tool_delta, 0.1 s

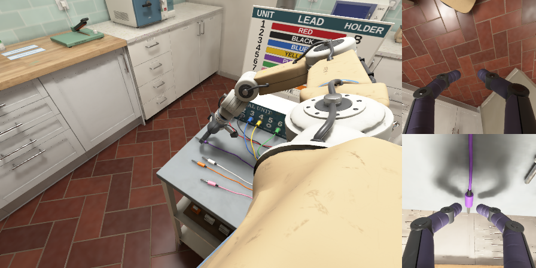R 18 554 552, -38 89 24, -54 -1 -84, 21, tips 0 -19 146, 0 19 147. L -421 400 -147, -9 100 0, -8 0 -100, 25, tips 0 21 146, 0 -20 147. Base. Head -55 44. Camera 587, 0 70 72, 100 0 0

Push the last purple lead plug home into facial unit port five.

R507500513500500500499t500500500i500500500 L500500500i500500500 B500500500 E500500
